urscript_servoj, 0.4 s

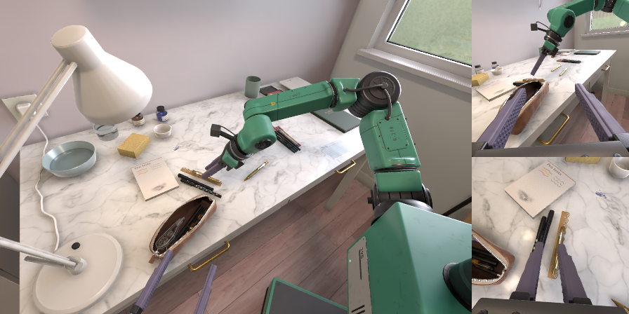R joints -30 134 27 102 -75 41 33, 545 -197 56, 59 7 -80, 11 -99 0, 23. L joints 22 44 -16 96 -52 71 -73, 446 76 106, 9 -99 -7, -100 -9 0, 80. Torso joints 496. Camera 341 197 539, 21 -70 -68, -93 -36 8
servoj([-0.5241, 2.3358, 0.4739, 1.7773, -1.3045, 0.7102, 0.5821]) # right
rq_move(181) # right
servoj([0.3873, 0.7632, -0.2818, 1.6679, -0.9000, 1.2347, -1.2777]) # left
rq_move(0) # left
set_torso([0.496])

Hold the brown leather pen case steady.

servoj([-0.5462, 2.3588, 0.4841, 1.7876, -1.4640, 0.7380, 0.8543]) # right
servoj([0.3861, 0.7637, -0.2813, 1.6687, -0.9001, 1.2343, -1.2783]) # left
